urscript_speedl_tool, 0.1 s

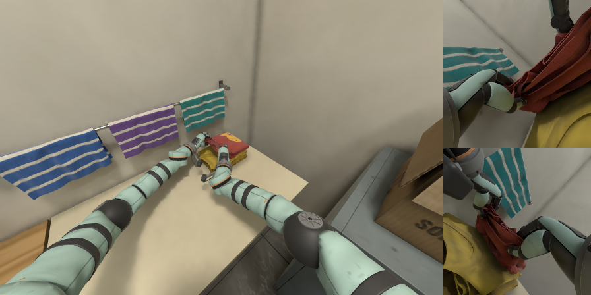R -14 456 515, 8 64 76, 7 -77 64, 4, tips 13 32 105, 18 48 106, 4 48 106. L -93 454 613, 40 64 66, -33 77 -55, 3, tips 16 -33 103, 18 -50 106, 3 -48 105. Base. Head 14 26. Camera 1282, -4 63 77, 100 6 0

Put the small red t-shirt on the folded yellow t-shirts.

speedl(in_tool([0.030, -0.052, -0.006, 0.00, 0.00, 0.00]), a=5) # right
rq_move(255) # right
set_thumb([0.000, 0.000, 0.000]) # right
set_index([0.000, 0.000, 0.000]) # right
set_middle([0.000, 0.000, 0.000]) # right
speedl(in_tool([-0.012, 0.049, -0.010, 0.00, 0.00, 0.00]), a=5) # left
rq_move(255) # left
set_thumb([0.000, 0.000, 0.000]) # left
set_index([0.000, 0.000, 0.000]) # left
set_middle([0.000, 0.000, 0.000]) # left
set_base([0.000, 0.000, 0.00])
set_head([0.00, 0.00])
